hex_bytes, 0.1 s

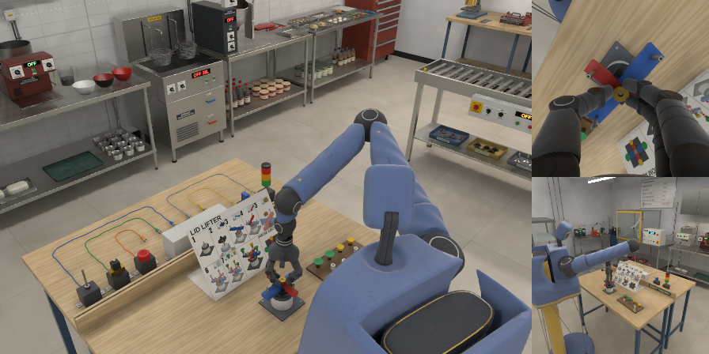R 53 1238 1252, -2 100 1, -99 -2 17, 16, tips 0 -22 175, 15 12 177, -15 19 177. Base. Camera 1372, 0 53 85, 100 1 0

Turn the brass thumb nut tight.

7FF7FE7FA7F67FA7EBFEF80078C83780084B827800854826800800800
